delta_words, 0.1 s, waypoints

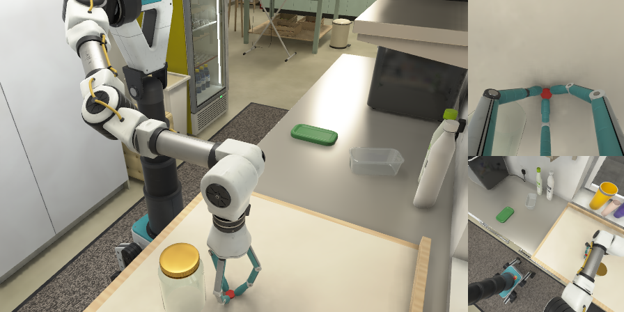R -12 672 504, 0 100 1, 61 1 -79, 16, tips 0 -14 199, 13 8 198, -13 6 198. Base. Camera 698, 0 54 84, 100 1 0

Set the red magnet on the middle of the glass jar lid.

R right 12 down 2 away 2 tipaway 0 close 15t500504499i493496498m507497498 B500500500
